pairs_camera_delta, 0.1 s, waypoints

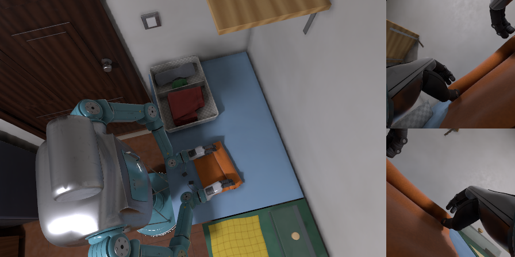R 181 280 1172, 81 -4 59, 49 -49 -72, 25, tips 15 27 124, 21 66 125, 4 67 125. L 103 120 1238, 81 -5 59, -49 49 72, 24, tips 15 -27 124, 21 -66 125, 4 -66 125. Base. Camera 2044, -7 -37 -93

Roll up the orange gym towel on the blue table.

R: position x=-5 y=-3 z=-10 rotation rx=-0.4 ry=-1.1 rz=+1.0 grip=+16 thumb thumb_x=+0 thumb_y=-9 thumb_z=+0 index index_x=+0 index_y=+10 index_z=+0 middle middle_x=+0 middle_y=+10 middle_z=+0 | L: position x=-5 y=-1 z=-9 rotation rx=-0.6 ry=-1.7 rz=+0.8 grip=+17 thumb thumb_x=+0 thumb_y=+10 thumb_z=+0 index index_x=+0 index_y=-10 index_z=+0 middle middle_x=+0 middle_y=-10 middle_z=+0 | base forward=-1 left=+0 turn_left=+0.0
